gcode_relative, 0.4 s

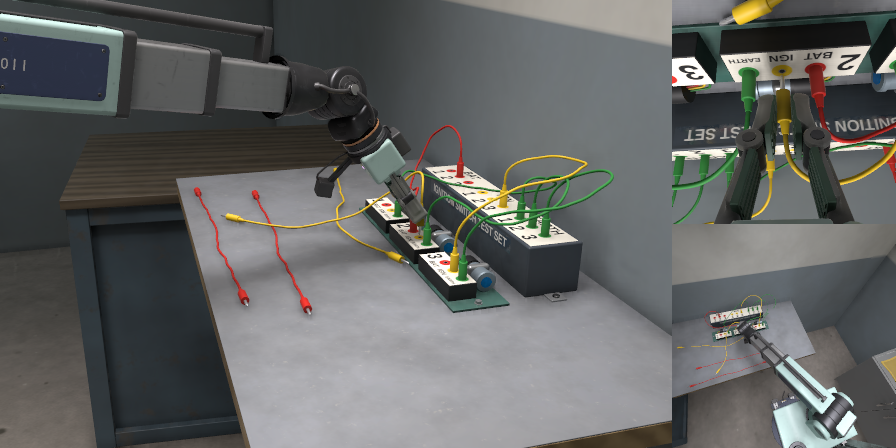R 760 248 76, 56 2 -83, 0 100 3, 11. Base. Camera 343 -805 478, 25 90 -35, 96 -27 0

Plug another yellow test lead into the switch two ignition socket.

G91 G1 X0.5 Y-0.1 Z-6.2 A0.6 B-0.1 C0.0 S0.4
